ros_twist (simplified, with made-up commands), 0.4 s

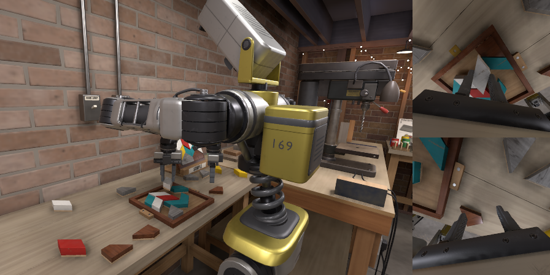R 328 -206 62, 0 0 -100, 61 -80 0, 67. L 431 -28 79, 0 0 -100, -78 -63 0, 33. Base. Camera -215 552 439, 60 -77 -20, -78 -62 4

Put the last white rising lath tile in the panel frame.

right_twist: {linear: {x: 0.000, y: 0.000, z: 0.000}, angular: {x: 0.00, y: 0.00, z: 0.00}}
right_gripper: {position: 0.067}
left_twist: {linear: {x: 0.000, y: 0.000, z: 0.000}, angular: {x: 0.00, y: 0.00, z: 0.00}}
left_gripper: {position: 0.028}
cmd_vel: {linear: {x: -0.138, y: 0.000}, angular: {z: -0.002}}
